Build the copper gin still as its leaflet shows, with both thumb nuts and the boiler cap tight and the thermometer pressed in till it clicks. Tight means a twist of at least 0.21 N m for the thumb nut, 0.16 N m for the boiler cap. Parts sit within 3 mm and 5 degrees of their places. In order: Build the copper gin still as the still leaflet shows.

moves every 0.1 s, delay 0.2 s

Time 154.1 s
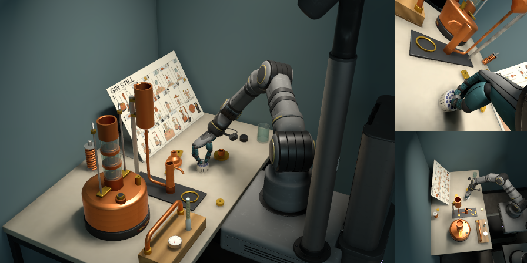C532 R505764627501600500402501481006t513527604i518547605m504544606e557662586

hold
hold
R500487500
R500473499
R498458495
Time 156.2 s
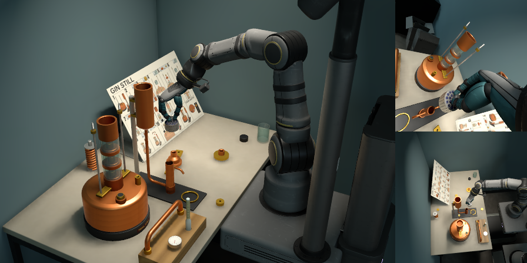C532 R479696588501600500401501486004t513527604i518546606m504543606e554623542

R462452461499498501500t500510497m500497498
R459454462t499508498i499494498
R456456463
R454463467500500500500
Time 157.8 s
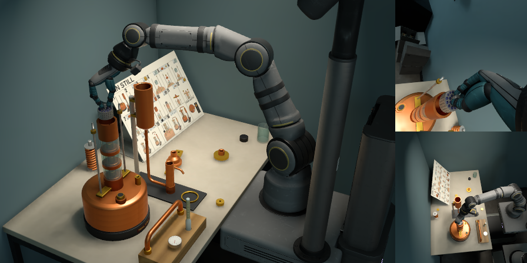C532 R436670561501600500401501487005t513527605i518546606m503544606e536629546

hold
hold
R501499501
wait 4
R500500501
hold
hold
R501501502499500501500
R501503502498500501500
R501506502
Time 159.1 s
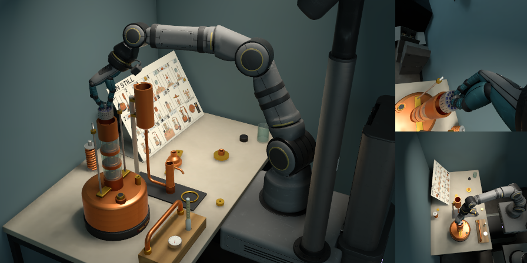C532 R436670561501600500401501487005t513527605i518546606m503544606e536629546

R500509502
R500512501
R500516501
R500520500
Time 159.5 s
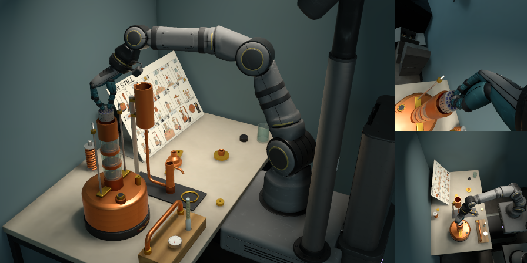C532 R436672562500600498401500487005t513527605i518546606m503544606e537629546

R500522500t500509497m500497499
R500521501
R501518501
R501514501
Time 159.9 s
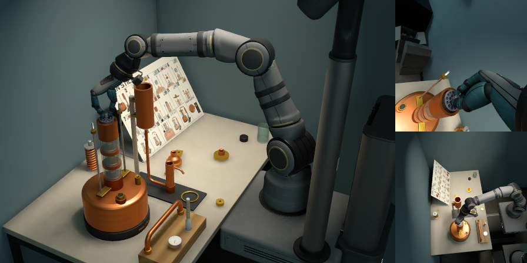C532 R436679562500600498401500487005t512527605i518546606m503544606e537629546

R501511501
R500507501
hold
hold
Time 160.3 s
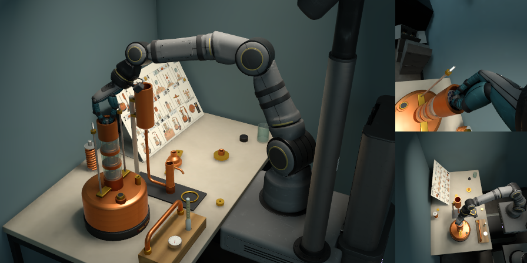C532 R436683562500600498401500487005t512527605i517546606m503544606e537629547

hold
R500500500t500507498i500495498m500498499
R500499500500500499500t500502499i500498499m500499499
R500498500t500499500i500501500m500501500
R500497501t500499500i500502500m500502500
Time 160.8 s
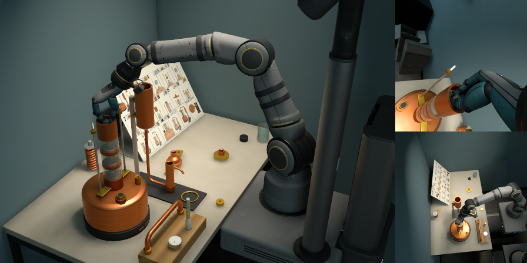C532 R436684562500600498401499487005t512527605i518546606m503543606e537629547

R500493501t500499500i500502500m500503500
R500489501t500498500i500503500m500503500
R500485500t500495500i499507500m500507500
R500483500t500496500i500506500m500509500
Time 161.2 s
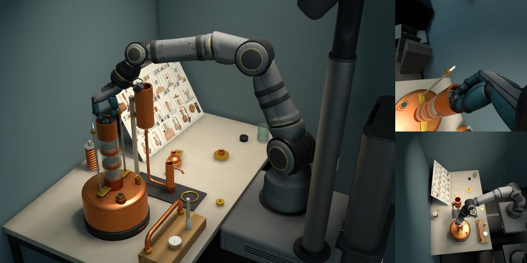C532 R436683562500600498401500487009t512525605i518548606m503545606e536629547

R500486500t500499500
Rt500502500
hold
hold
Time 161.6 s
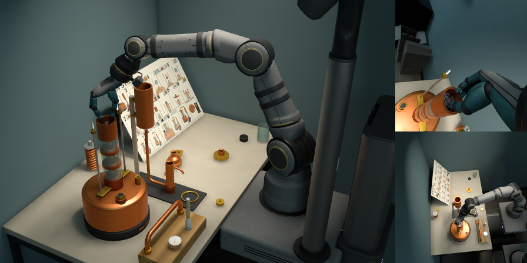C532 R436679562500600498401500487019t512521605i517554606m503552606e536629546

hold
R508496502500501500500t500496500i500504500m501504500
R517491503500502500500t500490500i500510500m501510500
R532488506500503500500t500487500i500513500m500513500
R544488508500503500500
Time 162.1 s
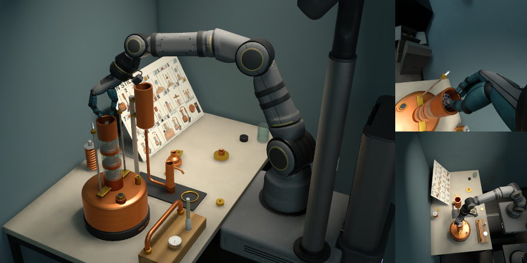C532 R436678562500600498401500488020t512523605i518555606m503555606e537629546

R552495512i500506499
R555503515m500502499
R555515520500500499500
R555525525500499499500
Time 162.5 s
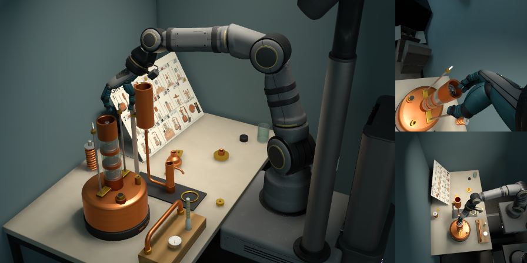C532 R447674563500600498400500490043t512512605i518567606m503567606e547623539

R553533528500498499500
R550538530500497499500
R545542532500497499500
R540545535500497499500
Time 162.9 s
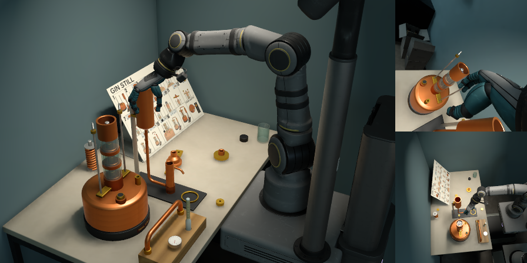C532 R467681571500600499401500490046t512510605i518569605m503568605e554621531

R533548539500497500500
R526549542
R519550545
R512550547501499499500
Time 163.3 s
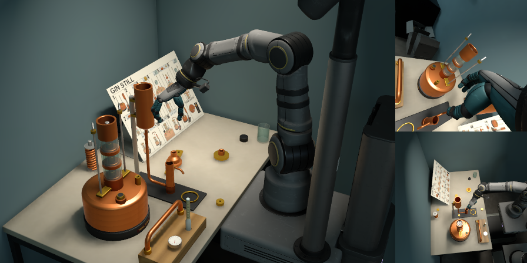C532 R481695582500600499401500486046t512510605i518569605m503569605e555621534

R506550549501500499500
R500549550
R496548551501502500500
R492547551
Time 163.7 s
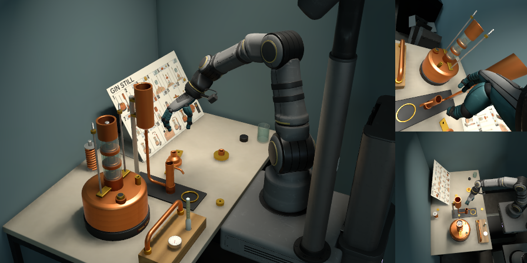C532 R486712597501600499401500485046t512510605i518569605m503569605e553626550

R489547551501502500500
R488548550501502500500
R487549549501503500500
R487550547
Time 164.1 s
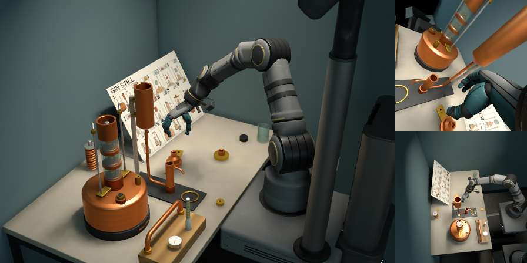C532 R485726611501600499401501486046t512510605i518569605m503569605e549638568

R489550543501503500500
R490549537
R493541526501502501500
R495531516
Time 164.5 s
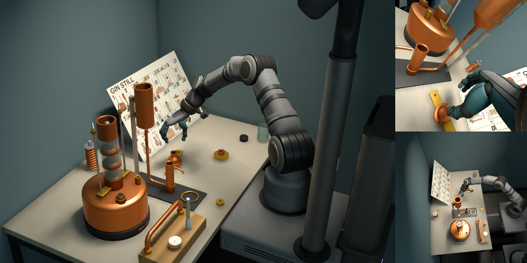C532 R481744629501600499401501489046t512510605i518569605m503569605e543656580

R497519508
R498510503501501500500
R499504501
hold
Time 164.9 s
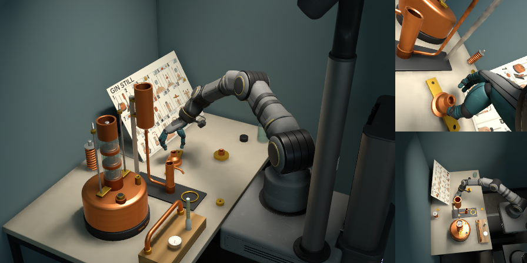C532 R479756636501600499400500490046t512510605i518569605m503569605e540670585

hold
hold
R499511500t501503499i500497500m500498500
R499521500t501509499i500491500m500492500
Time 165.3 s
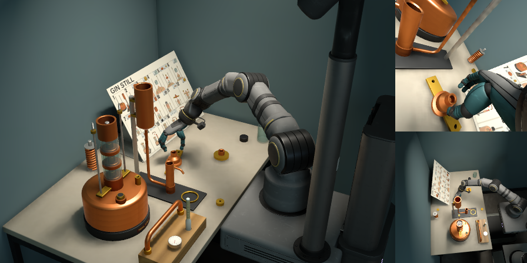C532 R479757636501600500400501491046t512510605i518569605m503569605e540670585

R499521499t500512500i500488500m500488500
Rt500511500i500488500m500488500
R500504500t500510500i500489500m500488500
R500501500t500503500i500494500m500495500
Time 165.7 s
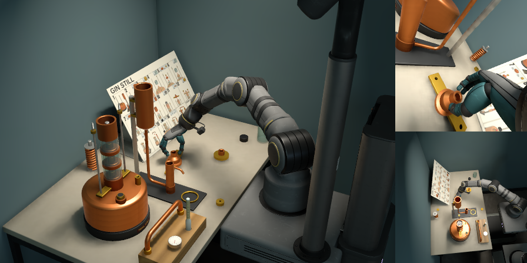C532 R479763636501600499400501491028t513519604i518560605m503560605e539674585

Rt501503499i500500499m500502499
Rt501511497i499495498m500501499
Rt502519493i499491496m500498498
Ri499490496
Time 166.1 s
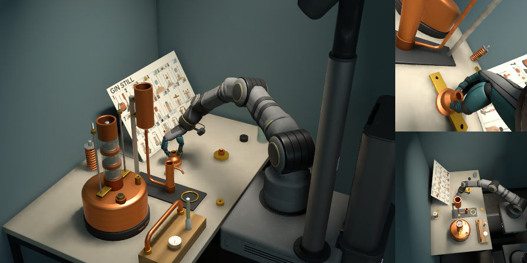C532 R479763636501600500400501491020t513522604i518555605m503554605e539675585

Rt502519493i500486495m500494498
Rt502517494i500485495
hold
hold
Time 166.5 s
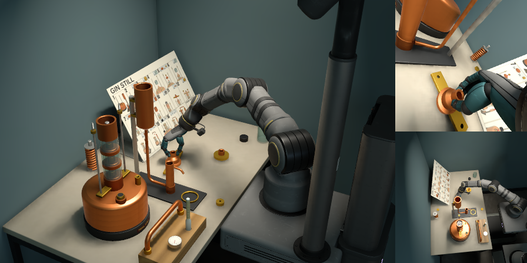C532 R479763636501600500400501491016t512526603i518555605m503553604e539675585

hold
hold
hold
R500499499
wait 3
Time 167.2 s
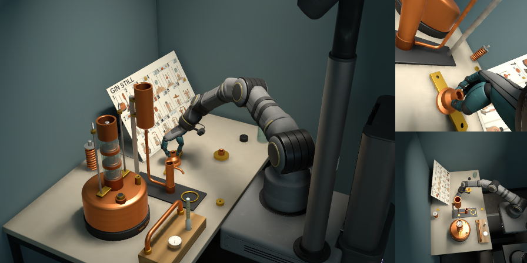C532 R479763636501600500400501491015t512525603i519555605m503552604e539675585

R500485500
R500470500
R500451500
R500438497500501500500
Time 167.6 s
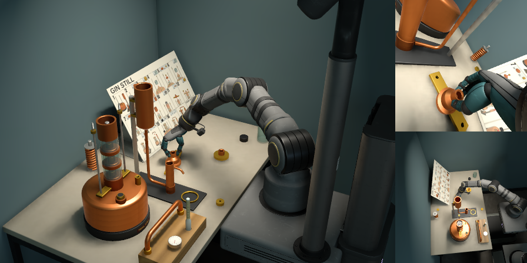C532 R479763636501600499400501491015t512525603i519555605m503552604e539674585

R502432489500502500500
R504432480500503500500
R507435469500503500500t504518494i498485495
R508438461499503500500
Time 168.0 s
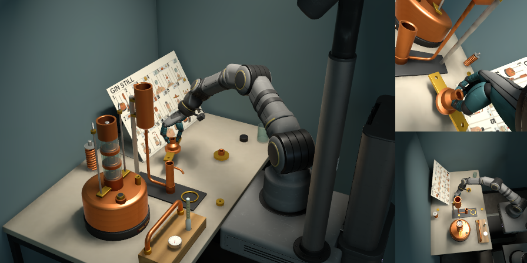C532 R479745635501600500400501492015t512525603i519555605m503552604e541661582

R510442455499504500500
R510445450499505500500
R509447447499505500500
R508448446499505500500
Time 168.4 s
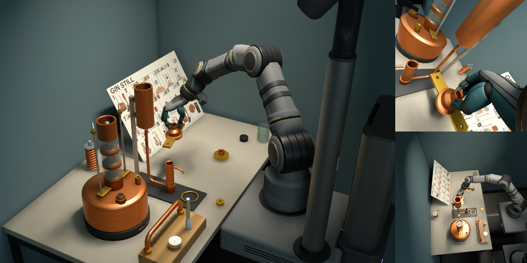C532 R481725624500600500400500496015t513526604i518555605m503552604e546642571

R505448446499505500500
R501448446499505499500
R495448447500505499500
R489447448499505499500
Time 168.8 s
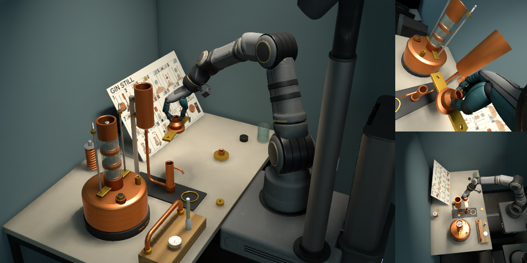C532 R484708607500600500400500502015t513526604i518555605m503551604e551627552

R483447450499505500500t501517494m501497499
R478448452499505500500
R472449455500505500500
R466450457500505500500
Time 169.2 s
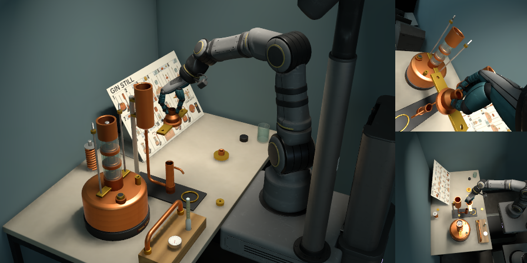C532 R481691589501600500400501508015t513526604i518555605m503551604e555621533

R460452460500504500500
R455456463499504500500
R448462467
R442469472
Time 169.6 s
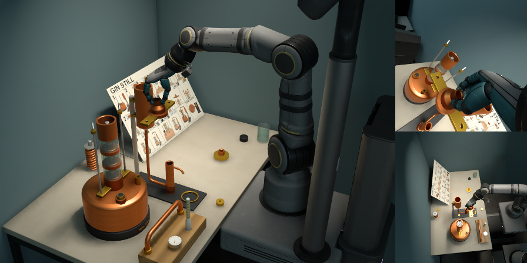C532 R472677577501600500401501513015t513526604i518555605m503552604e557620525

R438478478500500501500
R439487484500499501500
R450495489
R463501493500499501500
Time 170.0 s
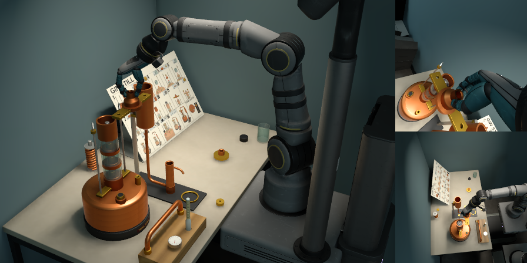C532 R455665566502600499401502515015t513526604i518555605m503552604e550622534

R478503496
R488503498
hold
hold
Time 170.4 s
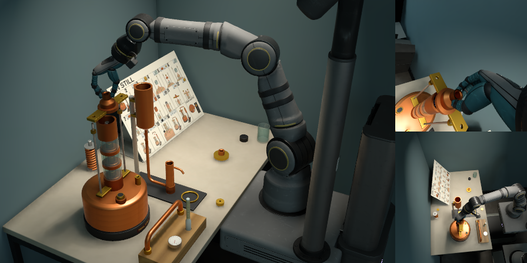C532 R438664562501600500401501514015t512526603i518555605m504551604e539627542

hold
hold
hold
hold
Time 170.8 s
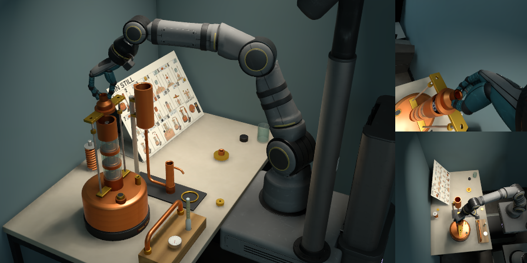C532 R436664562501600500401501514015t512526603i518555605m504551604e538627542

R501499502
hold
hold
R501498501t504517494i499484494
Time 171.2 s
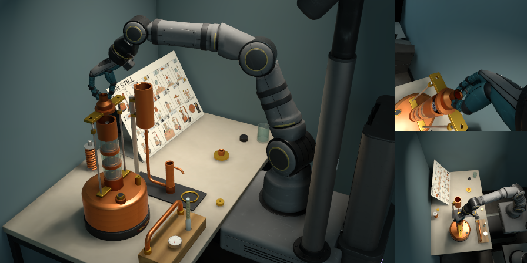C532 R436664562501600500401501514015t512526603i518555605m504551604e538627542

hold
hold
Ri499488496
hold
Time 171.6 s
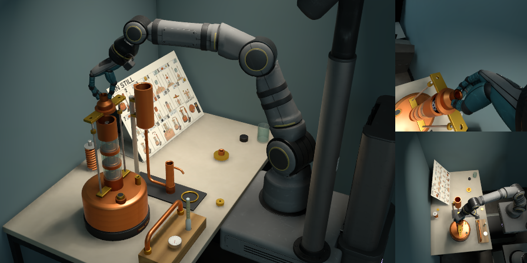C532 R437664562501600500401501514015t513526604i518555605m504551604e538627542

hold
hold
hold
Ri499489497
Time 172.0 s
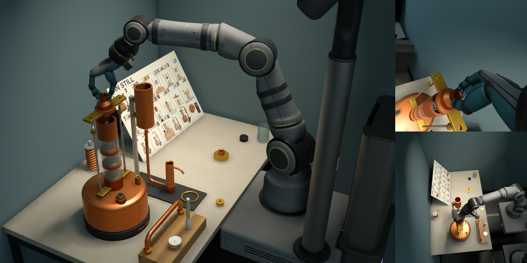C532 R437664562501600500401501514015t513526604i518555605m504551604e538627542

hold
hold
hold
R501499501498497501500
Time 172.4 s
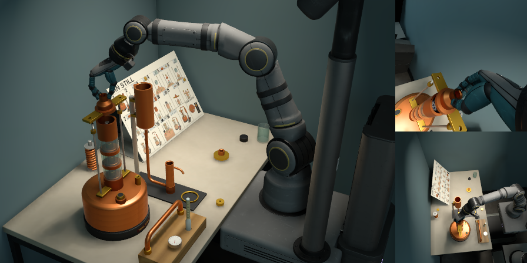C532 R437664562501600500401501514015t514526603i518556605m504551604e538627542

R501500502497494502500
R502501503496493502500
R501502503497494502500
R501504502
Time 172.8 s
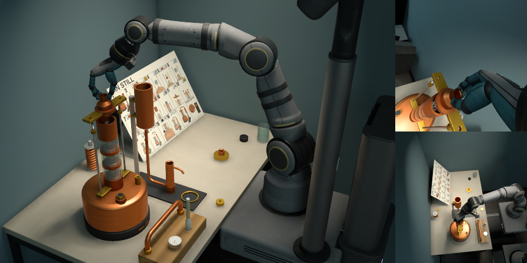C532 R437665562500600498401500510015t514527603i517557606m504551604e538627543

R501506501499498501500
R500508500
R500510500
R500512501
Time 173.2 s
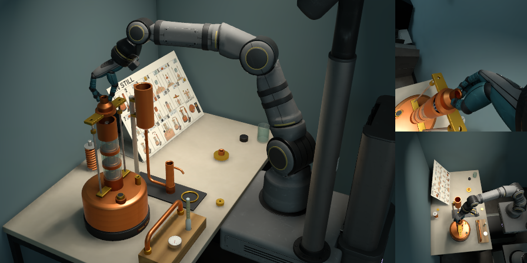C532 R437666563498600496400499506015t514527603i517557606m504551604e539627544

R500515501
R500517501
R500518500
R500518500m500498500
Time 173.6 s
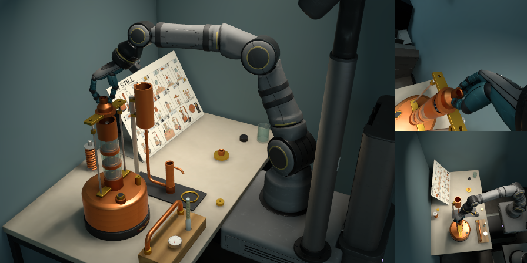C532 R437668563497600496400497506014t514528603i517557606m504551603e539627544

hold
R499518501499500497500t501513496
Ri500490498
R499517501
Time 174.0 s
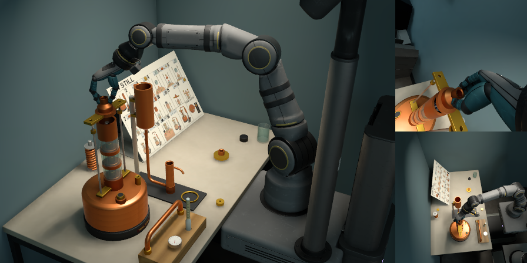C532 R437668563496600496400496506014t514527603i517557606m504551602e539627544

hold
R499515501
R499510501
R499505501
R500500500
